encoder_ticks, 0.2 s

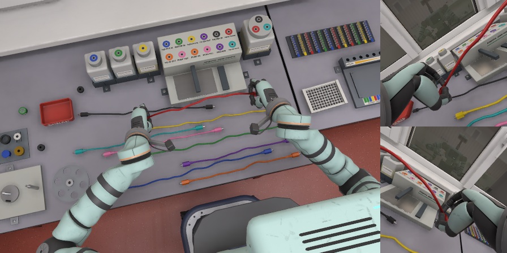R joints 24 19 -27 127 28 -100 82, 480 -93 883, 28 24 -93, 96 -12 26, 0, tips 15 32 90, 16 47 92, 5 38 53. L joints 25 55 -33 126 37 -77 94, 484 205 851, 23 -23 -95, -97 -13 -21, 0, tips 14 -32 90, 16 -47 91, 5 -38 53. Torso joints 224. Base. Camera 187 151 1801, 25 -6 -97, -22 -98 0
2322,2260,1737,3491,2361,908,2981,0,15,32,90,16,47,92,5,38,53,2331,2668,1675,3485,2474,1168,3117,0,14,-32,90,16,-47,91,5,-38,53,224,0,0,2048

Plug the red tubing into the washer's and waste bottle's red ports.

2313,2246,1796,3484,2340,1016,3031,0,16,40,86,17,39,88,5,38,52,2338,2595,1698,3458,2433,1225,3191,0,15,-40,86,17,-39,87,5,-38,52,224,0,0,2048
